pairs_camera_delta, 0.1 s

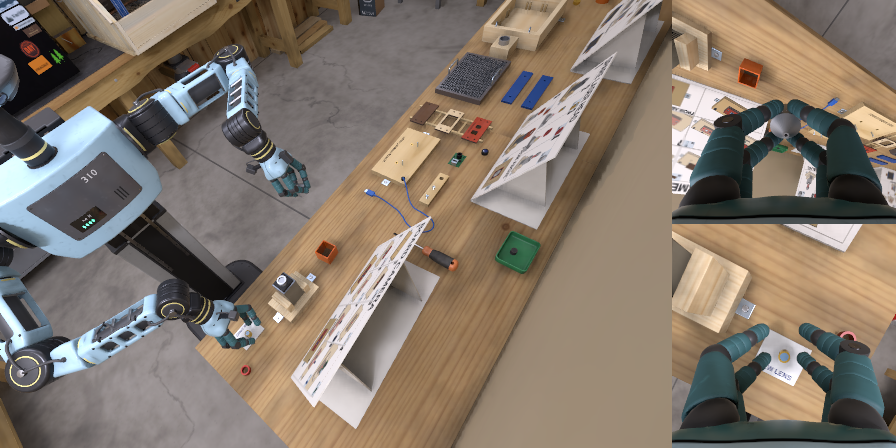R -226 277 860, 58 52 63, -19 84 -51, 30, tips 19 -23 131, 19 23 131, -19 23 131, -19 -23 131. L -96 -94 896, 54 57 62, 19 -80 57, 3, tips 19 11 130, 19 -8 130, -19 -7 130, -19 9 130. Base. Camera 861, -18 -54 -82

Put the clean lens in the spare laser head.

R: position x=+2 y=+9 z=+13 rotation rx=+0.0 ry=+0.1 rz=+0.0 grip=-1 thumb thumb_x=+0 thumb_y=+0 thumb_z=+0 index index_x=+0 index_y=+0 index_z=+0 middle middle_x=+0 middle_y=+0 middle_z=+0 ring ring_x=+0 ring_y=+0 ring_z=+0 | L: position x=+0 y=+0 z=+0 grip=-3 thumb thumb_x=-2 thumb_y=-8 thumb_z=-4 index index_x=+5 index_y=+13 index_z=-7 middle middle_x=+5 middle_y=+11 middle_z=-5 ring ring_x=+5 ring_y=-14 ring_z=-7 | base forward=+0 left=+0 turn_left=+0.0
